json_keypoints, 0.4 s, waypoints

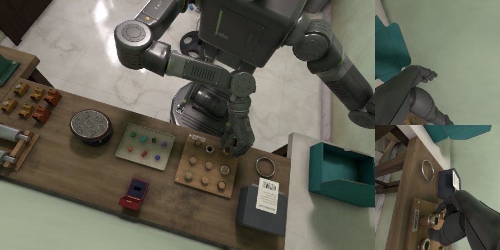R 433 164 52, 51 -15 -85, 32 95 2, 21, tips 15 22 125, 15 72 126, 7 43 71, -10 40 64, -22 39 58. L 358 385 378, 85 -51 10, -51 -77 38, 96, tips 15 12 123, 21 -106 124, 4 -106 125, -13 -107 122, -28 -104 102. Camera 686 82 685, -38 -11 -92, -48 87 9
{"right": {"points": [372.3, 183.0, 153.3, 426.5, 145.2, 51.1, 439.7, 183.7, 52.0], "thumb": [14.9, 21.7, 124.6], "index": [15.0, 72.0, 125.8], "middle": [6.8, 42.7, 71.4], "ring": [-9.9, 40.2, 63.7], "little": [-21.7, 39.5, 58.0]}, "left": {"points": [255.8, 446.2, 366.4, 328.7, 339.8, 400.1, 387.6, 429.5, 356.1], "thumb": [15.0, 11.9, 123.1], "index": [21.1, -105.6, 124.2], "middle": [4.0, -106.2, 125.3], "ring": [-12.6, -106.9, 121.5], "little": [-28.2, -104.3, 102.2]}}

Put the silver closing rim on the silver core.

{"right": {"points": [372.9, 182.8, 157.8, 426.9, 144.7, 55.5, 440.3, 183.8, 56.4], "thumb": [15.1, 22.1, 124.6], "index": [15.0, 72.2, 125.8], "middle": [5.8, 43.4, 74.1], "ring": [-9.9, 40.4, 65.6], "little": [-20.7, 39.2, 59.5]}, "left": {"points": [255.8, 446.3, 366.4, 328.7, 339.9, 400.1, 387.6, 429.6, 356.1]}}
